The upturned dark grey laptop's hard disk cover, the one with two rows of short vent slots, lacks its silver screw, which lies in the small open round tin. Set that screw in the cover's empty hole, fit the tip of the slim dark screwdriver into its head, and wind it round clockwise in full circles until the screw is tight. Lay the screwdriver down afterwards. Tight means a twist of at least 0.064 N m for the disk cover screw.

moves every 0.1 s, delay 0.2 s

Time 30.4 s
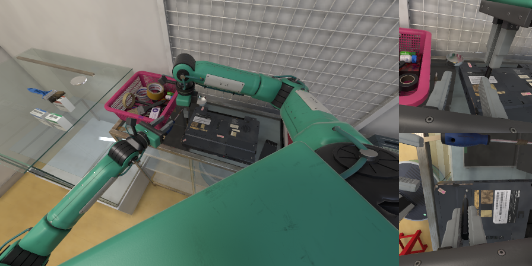C555 R485628362499600499513501599009e577591354 L465625355554517582584500445039e382632236

hold
hold
R500499498500479500500
R500499499500458500500
R499499499500450500500
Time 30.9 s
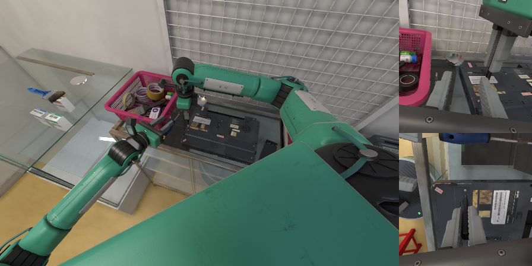C555 R485629362500600500509500600009e577590354 L465625355554517582584500445039e382632235

R499499499500449500500
R499499499500448500500
R500499499500449500500
R500499500500449500500
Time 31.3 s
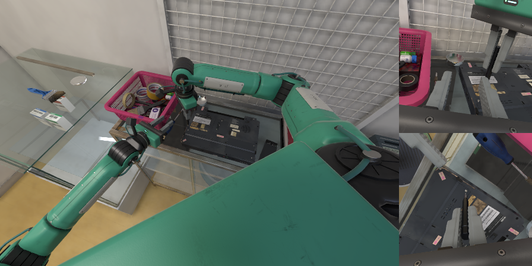C555 R485629362500600500439500579009e577587355 L465625355554517582584500445039e382632235

R500499500500449500500
R499499499500449500500
R499499498501448500500
R499500498501449500500
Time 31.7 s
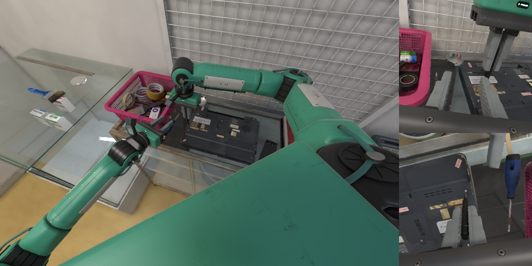C555 R485629362500600500403500525009e577584356 L465625355554517582584500445039e382632235

R499499499500449500500
R499499499500449500500
R499499499500449500500
R500499499500448500500
